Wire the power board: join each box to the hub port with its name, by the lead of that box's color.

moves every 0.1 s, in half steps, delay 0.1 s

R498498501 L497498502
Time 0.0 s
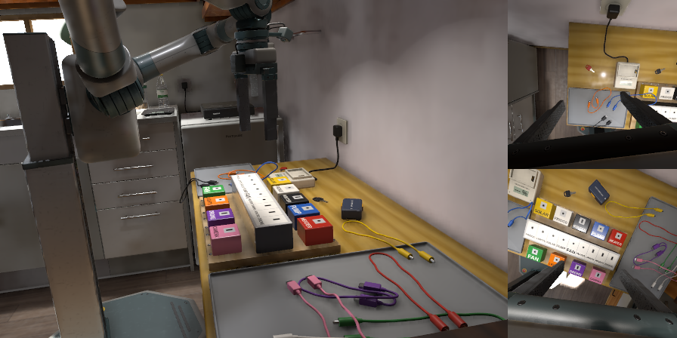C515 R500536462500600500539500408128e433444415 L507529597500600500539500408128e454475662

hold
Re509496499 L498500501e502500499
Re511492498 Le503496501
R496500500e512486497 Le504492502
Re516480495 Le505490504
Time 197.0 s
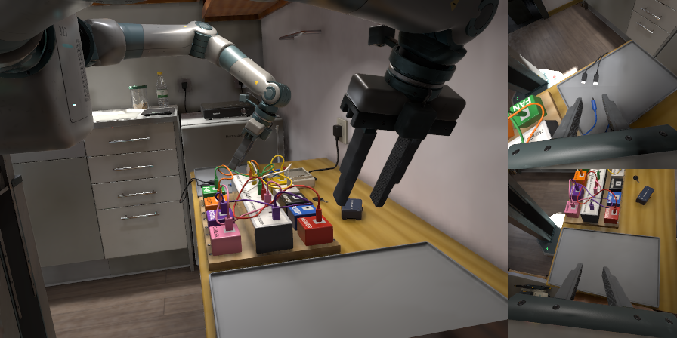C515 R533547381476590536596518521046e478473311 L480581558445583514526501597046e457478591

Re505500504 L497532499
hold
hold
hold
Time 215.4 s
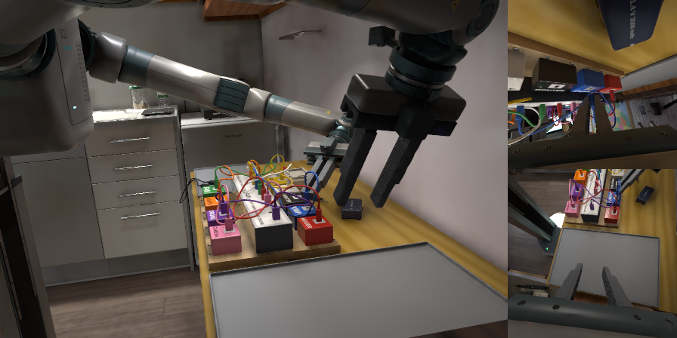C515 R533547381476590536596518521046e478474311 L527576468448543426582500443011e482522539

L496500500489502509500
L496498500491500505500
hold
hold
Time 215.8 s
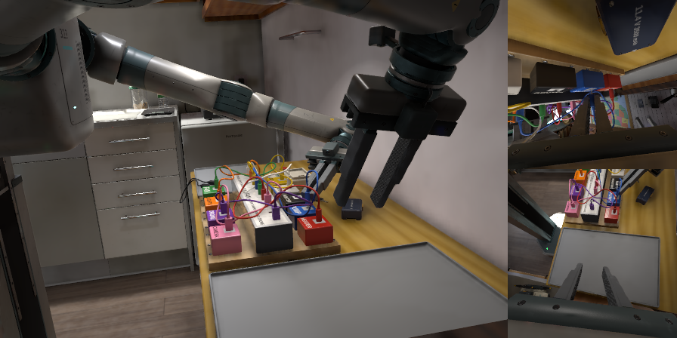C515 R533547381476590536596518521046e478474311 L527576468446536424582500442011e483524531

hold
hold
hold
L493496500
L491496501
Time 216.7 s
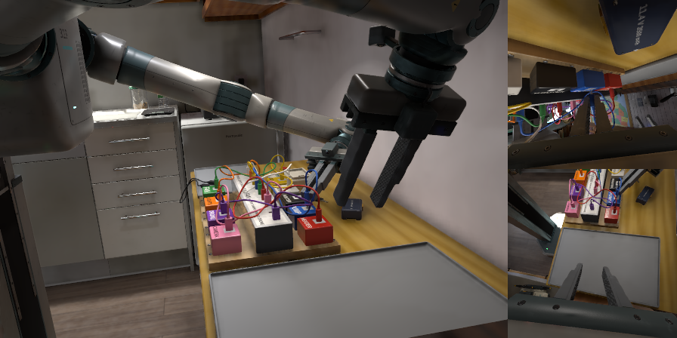C515 R533547381476590536596518521046e478474311 L526576468446535423582500443011e483524532

L496504500
L496510500
L494516501
L494516501
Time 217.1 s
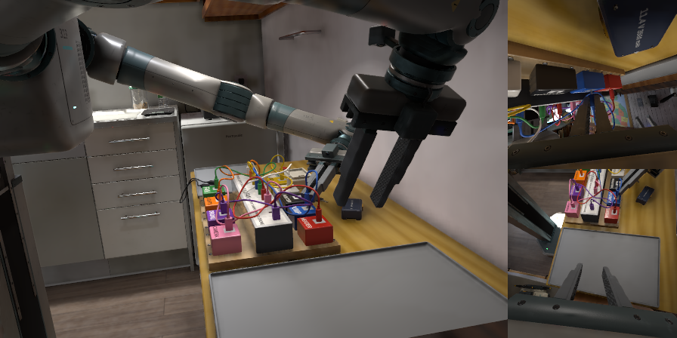C515 R533547381476590536596518521046e478474311 L527577468446535423582500443011e483524531

L494514501
hold
hold
hold
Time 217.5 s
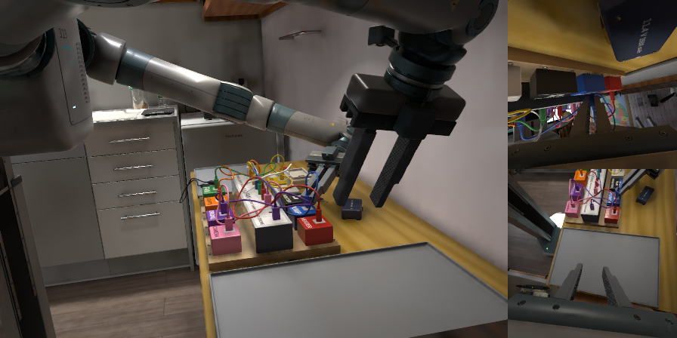C515 R533547381476590536596518521046e478474311 L527578468446534423582500443011e483525528

hold
hold
L496512500502500499500
L496516500
L496516500
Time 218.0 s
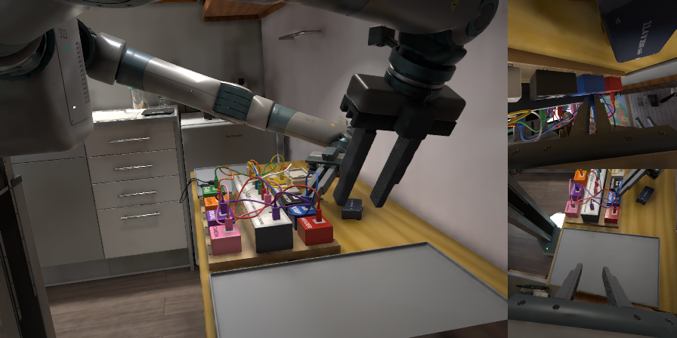C515 R533547381476590536596518521046e478474311 L527579468446534423582500442011e483525527

hold
hold
hold
hold
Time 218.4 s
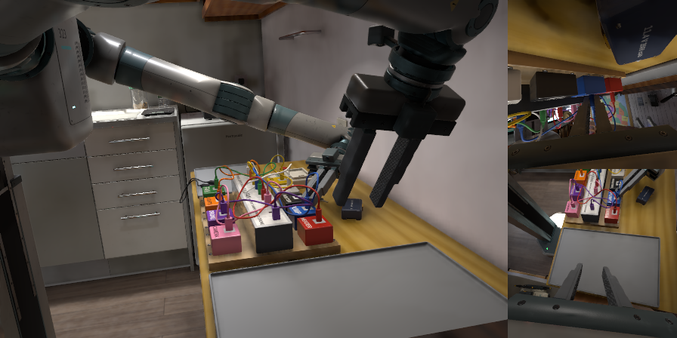C515 R533547381476590536596518521046e478474311 L527579468446534423582500442011e484524522

L496504500
L496496500
L496494500
hold
hold
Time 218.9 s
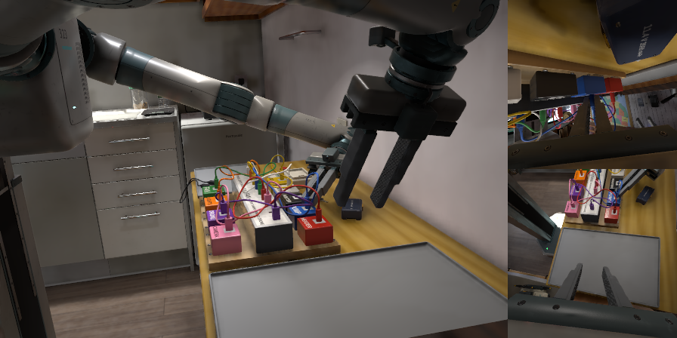C515 R533547381476590536596518521046e478474311 L527579468446534423582500442011e483525526

hold
hold
L496494500500500500514
hold
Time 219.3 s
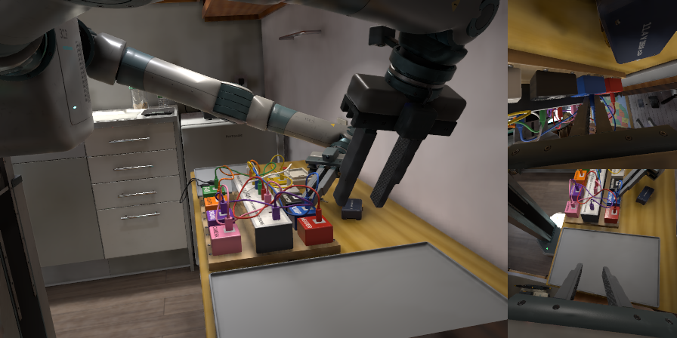C515 R533547381476590536596518521046e478474311 L527579468446535424582500442011e483525527

hold
hold
hold
hold
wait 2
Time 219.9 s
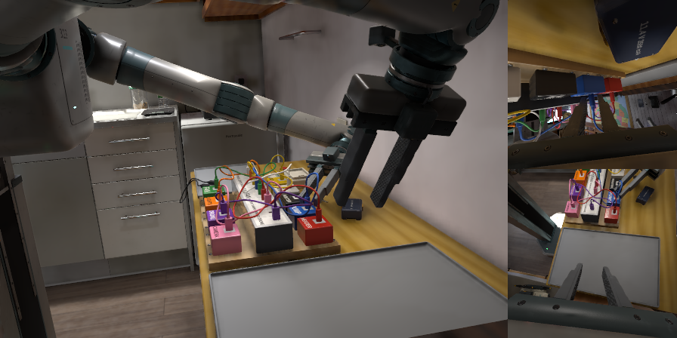C515 R533547381476590536596518521046e478474311 L527579468446535424582500442025e484524527

L492496502
hold
hold
hold
hold
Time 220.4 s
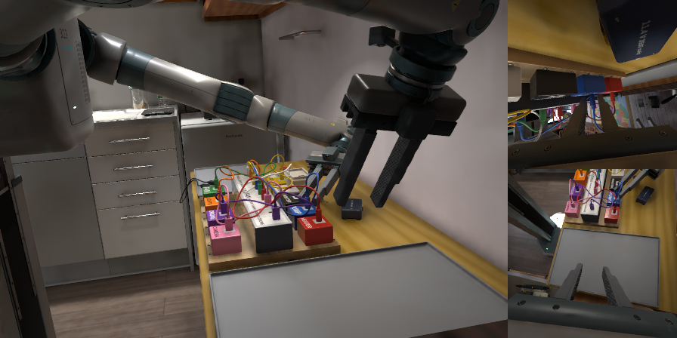C515 R533547381476590536596518521046e478474311 L527579468446535424582500442025e483525527

L501474513
L511450526
L517416532503496498500
L513396530509494499500
L504386526514488501500e489440618
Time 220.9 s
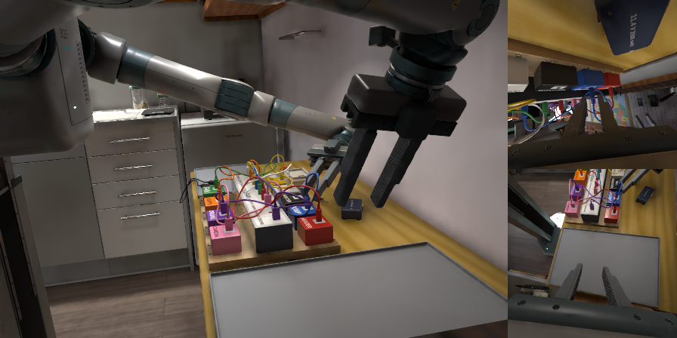C515 R533547381476590536596518521046e478474311 L529573471446536424582500442025e484521530

L494382522519486500500
L478398529523480500500
L457426545528474500500
L439454565531470500500
